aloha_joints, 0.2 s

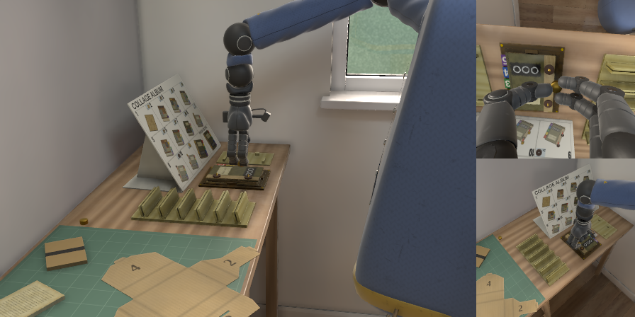R joints 109 55 -123 106 -71 6 27, 725 -417 79, 0 0 -100, -37 93 0, 5, tips 0 -17 159, 15 13 161, -15 9 159. Torso joints 671. Base. Camera -85 861 654, 51 -79 -35, -85 -53 -2
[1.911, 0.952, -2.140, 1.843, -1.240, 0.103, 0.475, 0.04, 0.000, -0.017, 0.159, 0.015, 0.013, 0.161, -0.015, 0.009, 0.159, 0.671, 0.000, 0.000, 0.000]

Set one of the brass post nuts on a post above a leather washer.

[1.908, 0.974, -2.146, 1.843, -1.244, 0.092, 0.453, 0.00, 0.000, -0.011, 0.156, 0.015, 0.007, 0.158, -0.015, 0.008, 0.159, 0.671, 0.000, 0.000, 0.000]
